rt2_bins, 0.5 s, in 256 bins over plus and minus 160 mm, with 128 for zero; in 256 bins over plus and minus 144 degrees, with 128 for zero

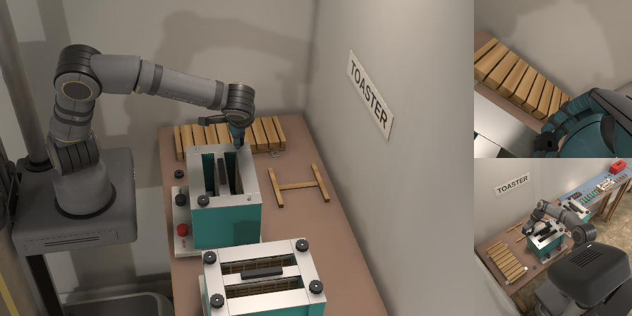R 439 -3 170, 1 -1 -100, 28 96 -1, 18, tips 12 25 104, 18 55 105, 4 56 105. Base. Camera 256 -1022 1009, 13 75 -65, 99 -17 0

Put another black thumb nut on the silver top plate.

0 128 130 127 128 128 74 246 128 128 128 128 128 128 128 128 128 128 128 128
